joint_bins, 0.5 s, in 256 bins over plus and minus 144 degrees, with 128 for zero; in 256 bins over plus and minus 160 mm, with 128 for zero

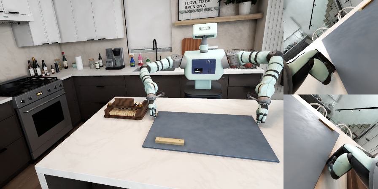R joints 68 66 -72 81 76 -40 56, 635 -299 921, 9 18 -98, 100 1 10, 0, tips 18 37 68, 14 40 104, 5 37 62. L joints 91 66 -109 84 70 -23 74, 629 293 920, 10 -18 -98, -100 -2 -10, 0, tips 18 -37 68, 15 -38 104, 5 -37 63. Torso joints 262. Base. Camera 1670 -18 1450, -89 -31 -33, -30 95 -8

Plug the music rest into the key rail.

130 124 128 120 132 128 122 0 128 128 128 129 128 128 128 128 128 129 123 126 119 142 131 114 0 128 128 128 128 127 129 128 128 128 128 128 128 128
